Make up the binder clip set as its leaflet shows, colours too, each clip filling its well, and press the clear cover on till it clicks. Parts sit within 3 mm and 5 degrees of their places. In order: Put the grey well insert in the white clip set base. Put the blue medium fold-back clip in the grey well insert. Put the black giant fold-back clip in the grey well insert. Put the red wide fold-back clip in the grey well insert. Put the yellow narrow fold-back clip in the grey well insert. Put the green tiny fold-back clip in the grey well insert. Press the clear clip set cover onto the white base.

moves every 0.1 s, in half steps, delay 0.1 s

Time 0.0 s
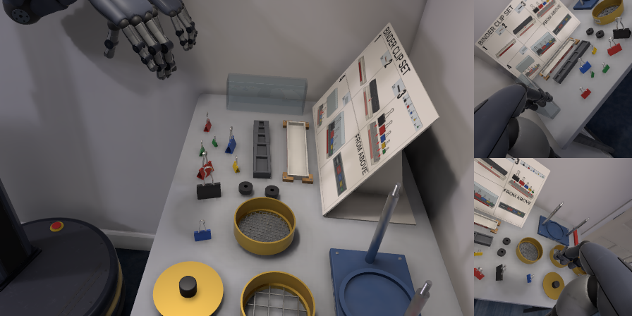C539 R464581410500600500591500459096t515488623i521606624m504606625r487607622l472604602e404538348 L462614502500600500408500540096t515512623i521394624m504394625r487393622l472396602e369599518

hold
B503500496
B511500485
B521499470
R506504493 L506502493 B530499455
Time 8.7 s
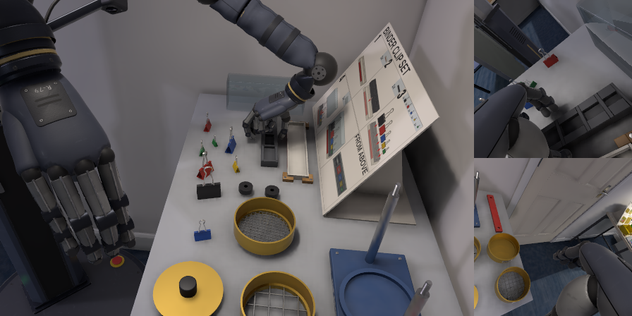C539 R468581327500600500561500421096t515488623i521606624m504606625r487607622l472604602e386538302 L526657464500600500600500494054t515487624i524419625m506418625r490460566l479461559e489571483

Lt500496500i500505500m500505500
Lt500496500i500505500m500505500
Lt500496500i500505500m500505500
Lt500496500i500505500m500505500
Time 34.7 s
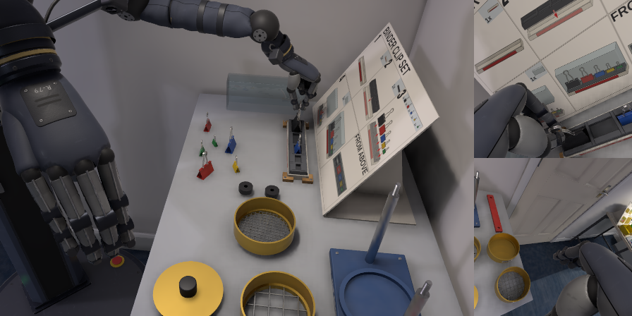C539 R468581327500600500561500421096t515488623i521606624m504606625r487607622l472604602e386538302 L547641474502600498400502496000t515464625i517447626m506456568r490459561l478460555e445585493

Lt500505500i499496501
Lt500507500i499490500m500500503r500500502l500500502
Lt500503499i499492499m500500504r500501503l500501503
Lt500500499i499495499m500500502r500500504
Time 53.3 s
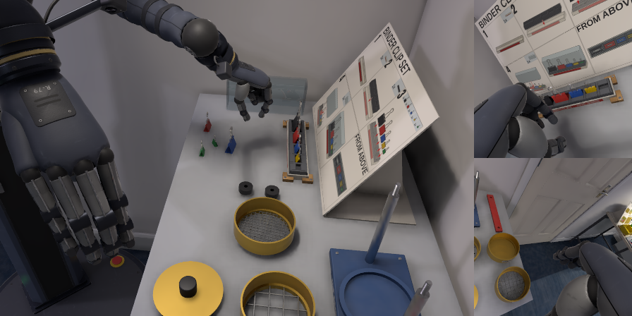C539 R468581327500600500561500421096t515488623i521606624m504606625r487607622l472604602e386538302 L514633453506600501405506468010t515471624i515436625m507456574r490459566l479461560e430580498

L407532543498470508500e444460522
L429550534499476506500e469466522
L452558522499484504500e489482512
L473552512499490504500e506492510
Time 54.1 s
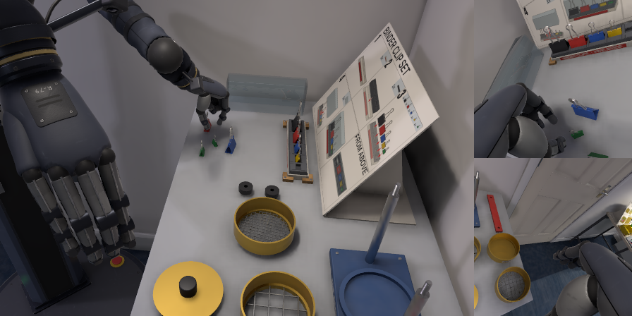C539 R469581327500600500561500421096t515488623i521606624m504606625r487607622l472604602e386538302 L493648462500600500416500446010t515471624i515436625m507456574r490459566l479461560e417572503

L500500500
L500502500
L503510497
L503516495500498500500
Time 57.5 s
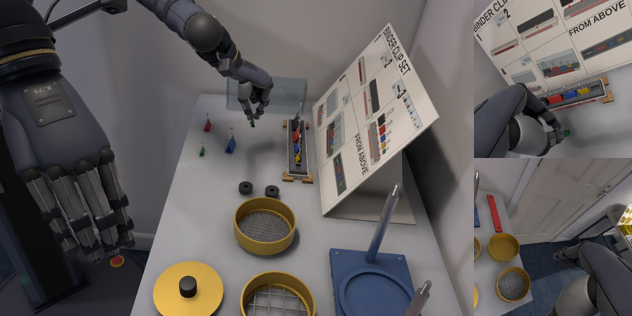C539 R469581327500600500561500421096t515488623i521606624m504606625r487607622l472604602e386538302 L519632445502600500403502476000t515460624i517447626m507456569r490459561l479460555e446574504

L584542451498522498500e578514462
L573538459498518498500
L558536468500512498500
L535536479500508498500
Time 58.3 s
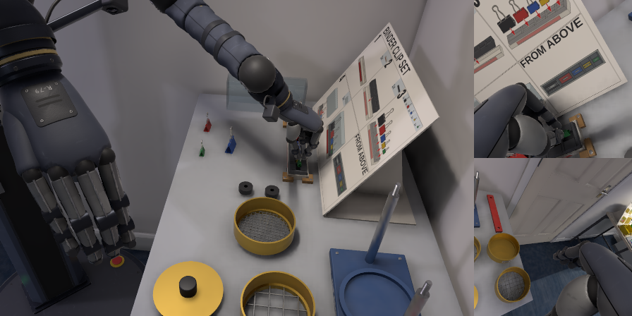C539 R469581327500600500561500421096t515488623i521606624m504606625r487607622l472604602e386538302 L543648432503600500400503497000t515460624i517447626m507456569r490459561l479460555e466580492

hold
L498504500498498498500
L496506499497496495500
L498506502
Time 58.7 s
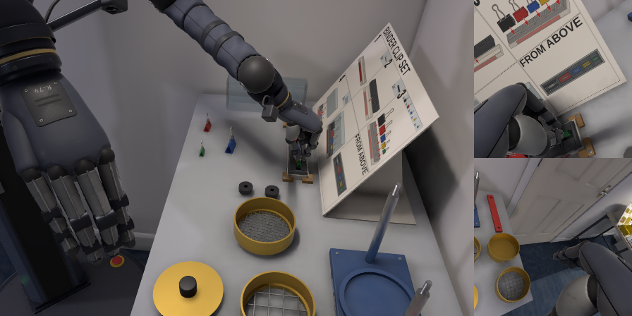C539 R469581327500600500561500421096t515488623i521606624m504606625r487607622l472604602e386538302 L543648432504600499400504496000t515460624i517447626m507456569r490459561l479460555e466580492

L498508500498498498500
L500510500
L500512500
L500508500
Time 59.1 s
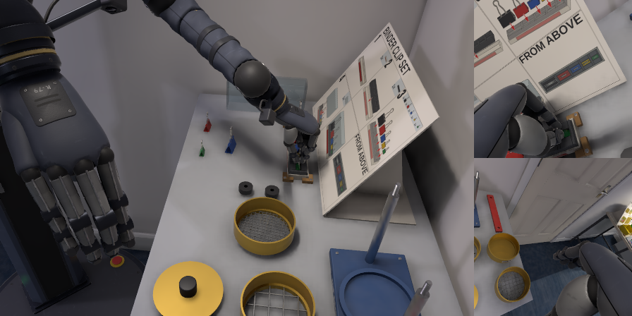C539 R468581327500600500561500421096t515488623i521606624m504606625r487607622l472604602e386538302 L543650432506600498400506495000t515460624i517447626m507456569r490459561l479460555e464582491

hold
hold
hold
L500500500
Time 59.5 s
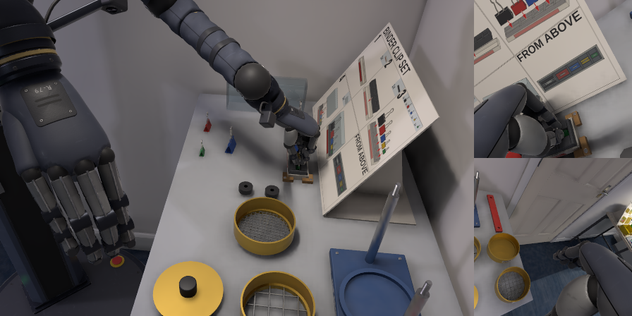C539 R468581327500600500561500421096t515488623i521606624m504606625r487607622l472604602e386538302 L543651432506600498400506495000t515460624i517447626m507456569r490459561l479460555e463582490

Lt501497499i500502499
Lt501500500i500501500
Lt500502500i500499500
Lt500503500i500498500
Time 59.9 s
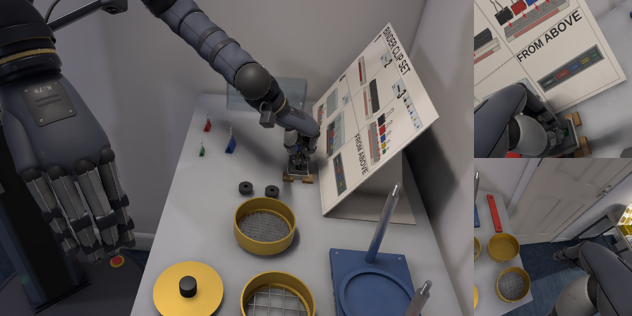C539 R468581327500600500561500421096t515488623i521606624m504606625r487607622l472604602e386538302 L543651432506600498400506495000t515461624i516446626m507456569r490459561l479460555e464582490

Lt500504500i500496500
Lt500507500i499492500m500500501r500500501l500500501
Lt500505500m500500502r500500502l500500502
Lr500501503l500501503
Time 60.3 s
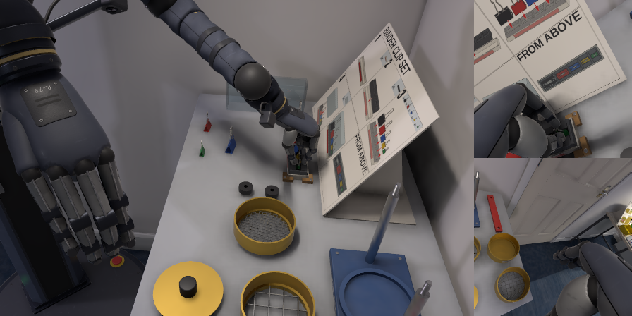C539 R468581327500600500561500421096t515488623i521606624m504606625r487607622l472604602e386538302 L543651432506600498400506495003t515467624i516441626m507456569r490459562l479460556e464582490

Lm500500502r500501503
Lm500500502
L500492500m500500502l500500501
L500476500m500500502r499500501
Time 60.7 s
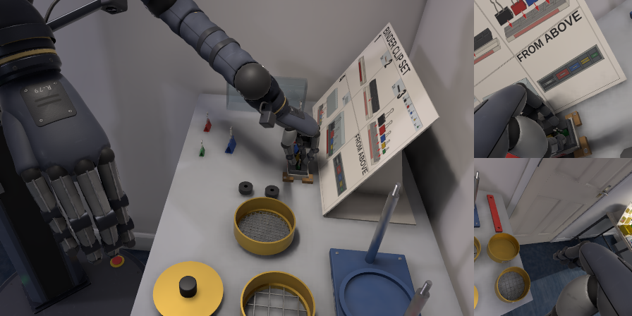C539 R468581327500600500561500421096t515488623i521606624m504606625r487607622l472604602e386538302 L543651432506600498400506495006t515468624i516438626m507456572r491460565l479461559e464582490

L500462500
L498456500m500500501r500500501e513480517
L500456500
L500456500
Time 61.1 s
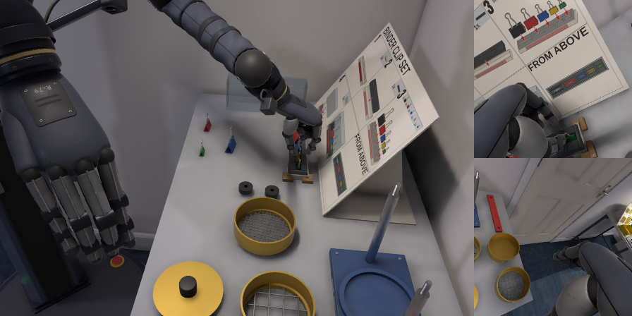C539 R468581327500600500561500421096t515488623i521606624m504606625r487607622l472604602e386538302 L543643432506600498400506495007t515468624i516438626m507456574r490460566l479461559e465579493

L500458500
L500462500
L500468500
L500476500
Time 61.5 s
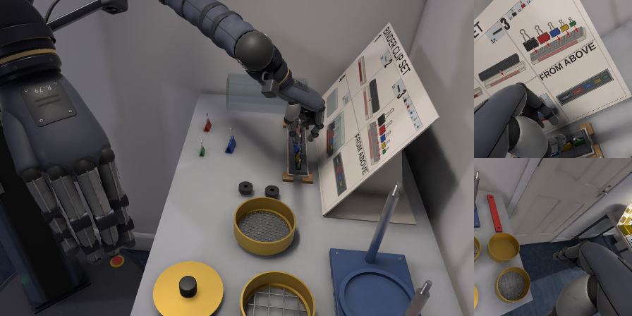C539 R468581327500600500561500421096t515488623i521606624m504606625r487607622l472604602e386538302 L543634432506600498400506495007t515468624i516438626m507456574r490460566l479461559e466576496

L500486500
L500492500
hold
hold
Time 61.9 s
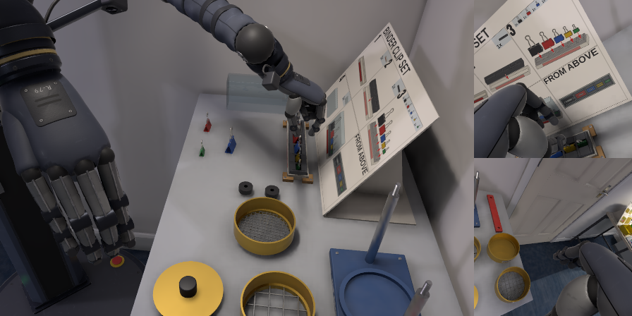C539 R468581327500600500561500421096t515488623i521606624m504606625r487607622l472604602e386538302 L543631432506600498400506495007t515468624i516438626m507456574r490460566l479461559e467575497

hold
Lt500502500i500498500m499500501
Lt500510502i500487502m499499512
Lt500526502i500474502m498487534
Lt500537499i504465499m498457547
Lt500534497i506472497m499443538
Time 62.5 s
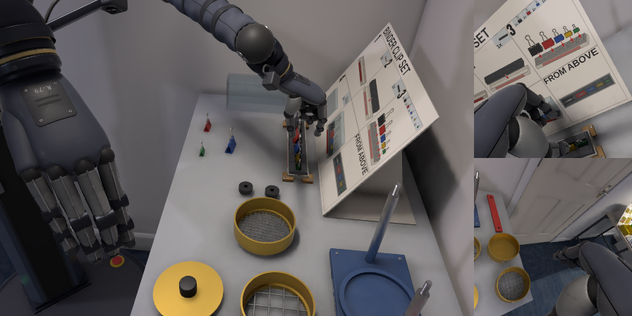C539 R468581327500600500561500421096t515488623i521606624m504606625r487607622l472604602e386538302 L543631432506600498400506495034t515485627i516419628m505452598r490460566l479461559e467575497

Li506481496m502456517
Li505491498m502475502
Lm502489499
hold
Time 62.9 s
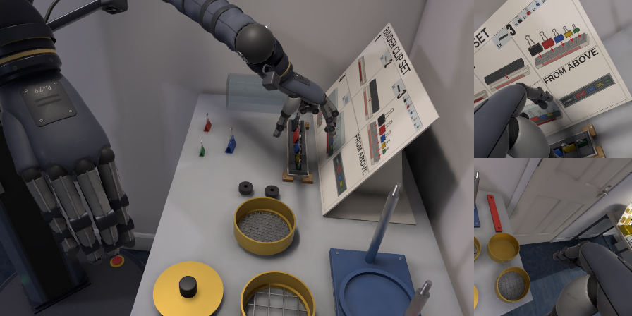C539 R468581327500600500561500421096t515488623i521606624m504606625r487607622l472604602e386538302 L543631432506600498400506495096t515512623i523394624m506398625r490460566l479461559e467575497

hold
L494498525500490500500t500487501i500508501m500510500
L488496553500480502500t500484501i500512501m500513500
L483496578500466502500t500485501i500513501m500512500e461496520
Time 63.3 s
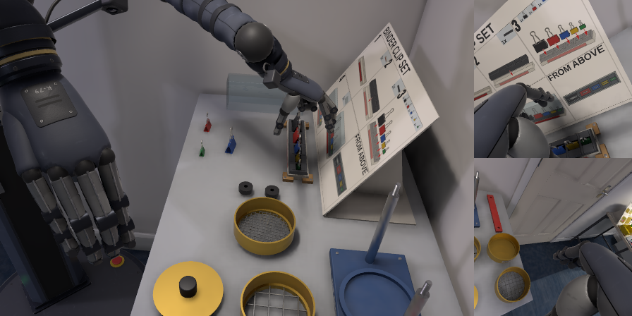C539 R469581327500600500561500421096t515488623i521606624m504606625r487607622l472604602e386538302 L542631436506600499401506489092t515506624i524399625m507399625r490460566l479461559e466575497

L479496594502450502500t500495500i500511500m500511500e454502514
L478498600502442502500t500496500i500505500m500505500e452512504
L481498596502438502500i500504500m500505500e458518497
L482498592500436502500t500494500i500499500m500501500r500500499e468522489
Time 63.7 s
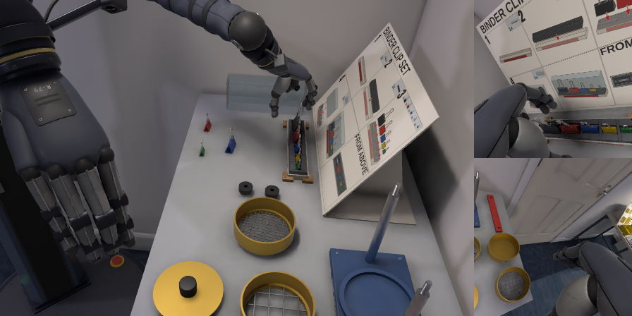C539 R468581328500600500561500421096t515488623i521606624m504606625r487607622l472604602e386538302 L537630456504600500411504454069t515495624i524411625m506411625r490460566l479461559e456576500

L482498590499436504500t500494500i500501500m500501500r500500497l500500498e474522486
L482498590499436504500t500501500i500501500r499500500l500501500e481520484
L482498590499436504500t500502500r500500501e487518483
L482498592500438502500t500503500i500501500l500500501e491514484
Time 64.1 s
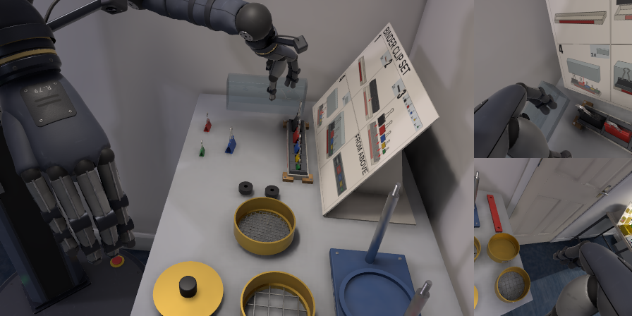C539 R468581327500600500561500421096t515488623i521606624m504606625r487607622l472604602e386538302 L533630476502600500443501418065t515491624i524412626m506412625r490460565l478461559e449580498

L481498594500440502500e494510489
L483498588500450502500
L485500579500460502500
L488508557500474502500
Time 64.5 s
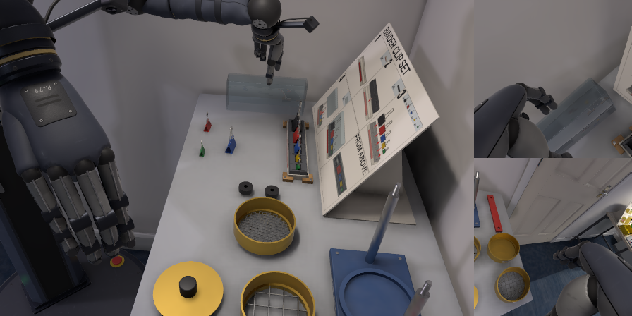C539 R468581327500600500561500421096t515488623i521606624m504606625r487607622l472604602e386538302 L529629496500600499481500402066t515493624i524413625m506412625r490460566l478461559e447582496

L493516533502486500500
L497512514502494500500
hold
hold
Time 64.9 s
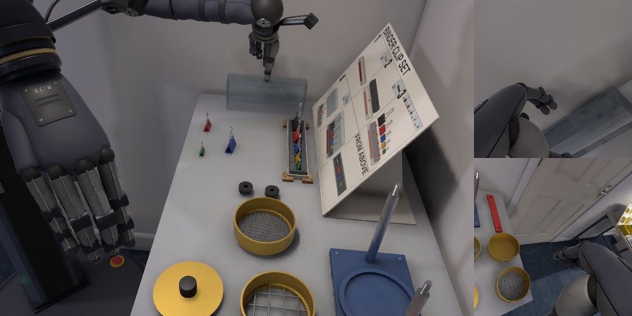C539 R468581327500600500561500421096t515488623i521606624m504606625r487607622l472604602e386538302 L527632502500600500491500400066t515493624i524413625m506412625r490460566l478461559e446583495

L500510500
L500520500
L500528500
L500530500
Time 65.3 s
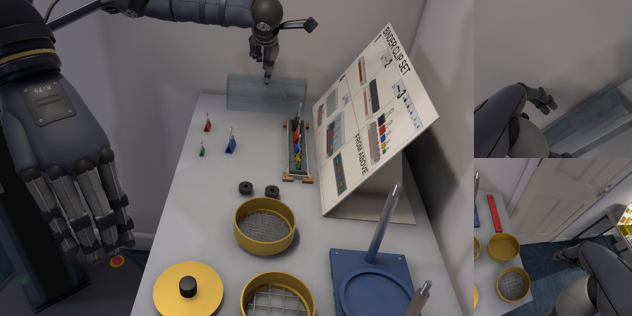C539 R468581327500600500561500421096t515488623i521606624m504606625r487607622l472604602e386538302 L527635502500600500491500400066t515493624i524413625m506412625r490460566l478461559e446583495

L500528500e500502498
L500524500
L500518500
L500514500
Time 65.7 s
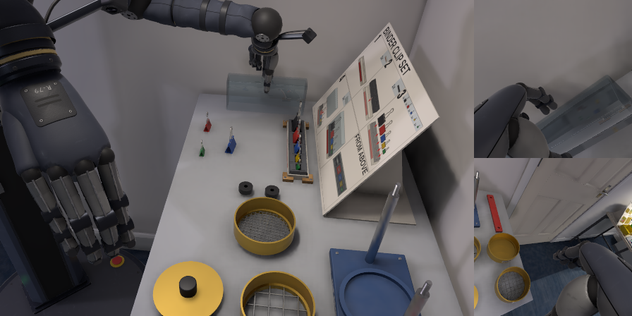C539 R468581327500600500561500421096t515488623i521606624m504606625r487607622l472604602e386538302 L527641502500600500491500400066t515493624i524413625m506412625r490460566l478461559e446584494

hold
hold
hold
Lt500495500i500505500m500505500
hold
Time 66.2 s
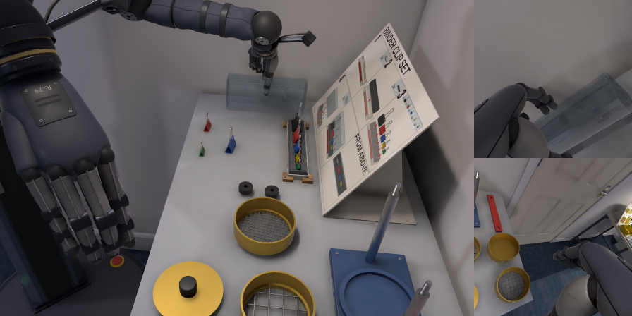C539 R468581327500600500561500421096t515488623i521606624m504606625r487607622l472604602e386538302 L528642502500600500491500400066t515493624i524413625m506412625r490460566l478461559e446585493

Lt500495500m500505500
Lt500496500i500505500m500505500
Lt500496500i500505500m500505500
Lt500496500i500505500m500505500
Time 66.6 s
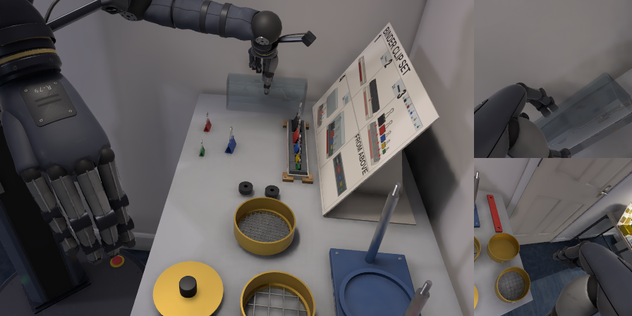C539 R468581327500600500561500421096t515488623i521606624m504606625r487607622l472604602e386538302 L528642502500600500491500400053t515487624i524419626m506419625r490460566l478461559e446585493

Lt500496500i500505500m500505500
Lt500496500i500505500m500505500
Lt500496500i500501500m499500500
Lt501486498i499507499m500506499r500500499l501500499
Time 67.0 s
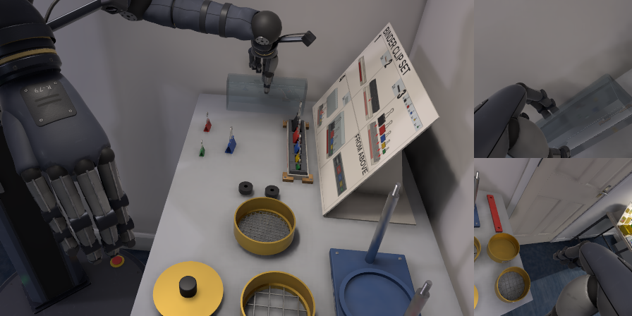C539 R468581327500600500561500421096t515488623i521606624m504606625r487607622l472604602e386538302 L528642502500600500491500400046t515484625i524424626m506424625r490460566l478461559e446585493

Lt502470492i499514497m500513496r500500497l501500497
Lt504459485i498522494m500521492
L500486498502502500500t504461486r500500497
L501462496502504500500t504460485i498524494m499523492r500500497l501500498
